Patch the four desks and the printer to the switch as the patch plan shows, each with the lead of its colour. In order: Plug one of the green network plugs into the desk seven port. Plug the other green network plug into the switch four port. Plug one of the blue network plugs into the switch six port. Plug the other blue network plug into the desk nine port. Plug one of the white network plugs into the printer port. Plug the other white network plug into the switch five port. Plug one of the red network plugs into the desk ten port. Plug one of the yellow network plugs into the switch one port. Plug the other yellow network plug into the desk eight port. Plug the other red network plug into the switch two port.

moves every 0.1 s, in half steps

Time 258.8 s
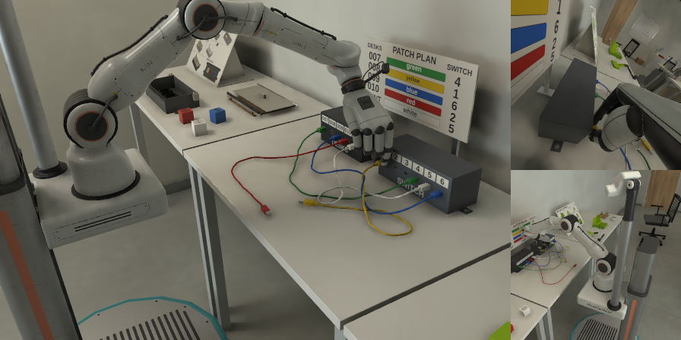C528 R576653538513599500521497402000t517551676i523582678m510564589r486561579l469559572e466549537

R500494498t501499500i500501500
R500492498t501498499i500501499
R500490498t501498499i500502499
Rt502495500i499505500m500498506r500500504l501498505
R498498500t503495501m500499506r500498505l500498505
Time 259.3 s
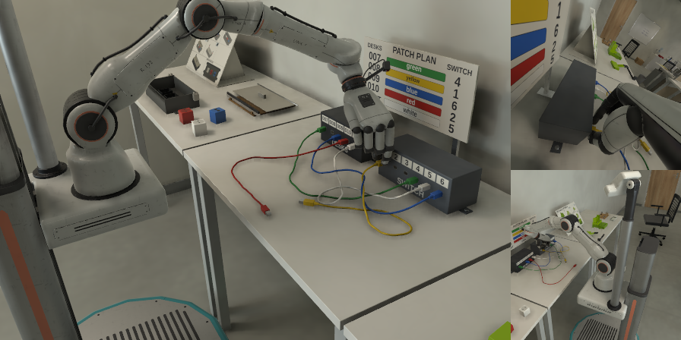C528 R577651538513599500521497402006t518548676i523585678m510564590r486560580l469559573e466549537

Rm499498511r500497510l501497508
R498498500i499501500m499500507l501498506
R496496498t501498500i499502500m499501506r500500505l500500504
R486482492t501493500i499508500m500500503r500500503l500500502
R476466484502496500500t501492500i499508500m500500503r500500503l500500503
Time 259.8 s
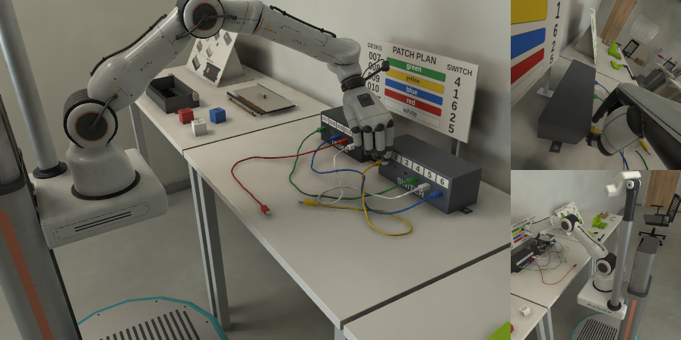C528 R575650537513599500521497402014t521542676i522591678m509563601r486558590l469556582e465548537

R470454478502486498500m500500503l501500502
R468452476500476498500m500500503r500499502l501500502
R470460480500470498500
R474470480498464498500
R476478478496464498500
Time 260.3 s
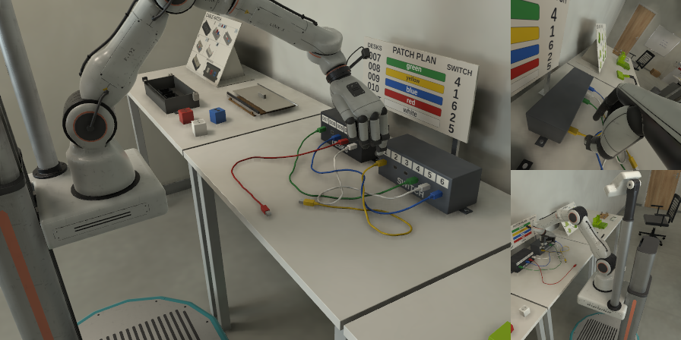C528 R568640532515599504543497410022t521536676i521597678m509562605r486557594l470556584e451532530

R476480476496464496500
R478482478498464494500
R478486478498462494500
R478488478496462492500
R478490478496464492500
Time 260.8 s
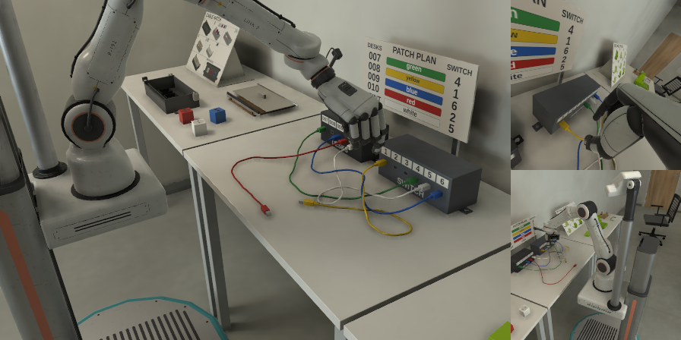C528 R563636526518598506572491431023t521536676i521597678m509562605r486557594l470556584e438522522

R478492478498464494500
R478494478496464494500
R478494478496464494500
R478496478498464496500
R478496478498462496500
